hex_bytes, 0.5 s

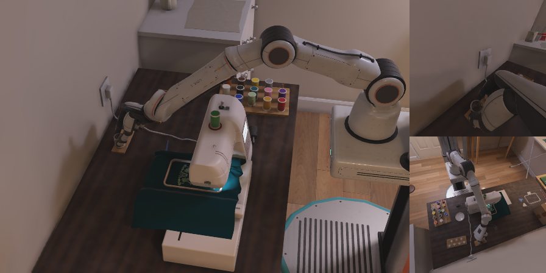R -313 1266 1467, -48 87 -11, -23 0 97, 17, tips 21 39 176, 21 93 178, 9 61 94, -14 58 84, -30 57 76. Base. Camera 2060, 0 65 76, 100 0 0

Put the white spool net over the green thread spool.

8396AD3CD8287B07F9FA78008008008008008008028157DE7F38197E07FE8067F3800800800
